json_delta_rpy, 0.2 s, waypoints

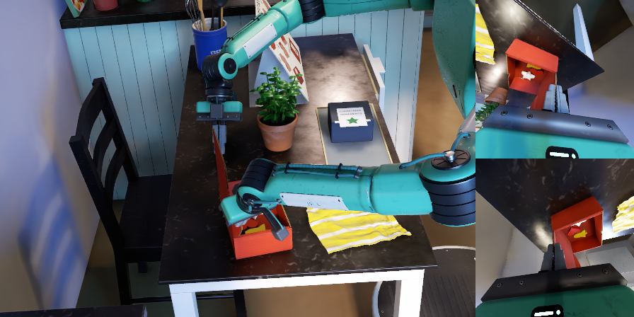R 703 26 146, 6 56 -83, -99 11 0, 2. L 646 308 145, 26 -50 -83, 88 47 0, 2. Base. Camera 559 1400 1043, 6 -83 -56, -100 -2 -8

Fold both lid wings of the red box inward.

{"right": {"position": {"x": -7.7, "y": 1.2, "z": -1.0}, "rotation": {"roll": -0.1, "pitch": 0.1, "yaw": -10.0}, "grip": 0.00}, "left": {"position": {"x": -7.5, "y": -3.9, "z": -0.2}, "rotation": {"roll": -0.1, "pitch": 0.1, "yaw": 9.5}, "grip": 0.00}}
